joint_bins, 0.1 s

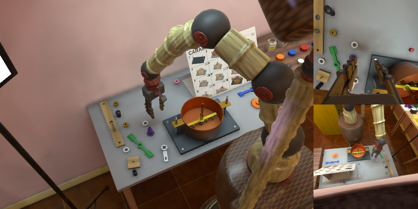R joints -14 22 35 89 0 34 15, 574 139 935, -1 0 -100, 0 -100 0, 51. Torso joints 313. Camera -149 565 2067, 52 -31 -79, -59 -81 -7

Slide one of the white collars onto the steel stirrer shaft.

126 138 127 119 128 127 153 98 128
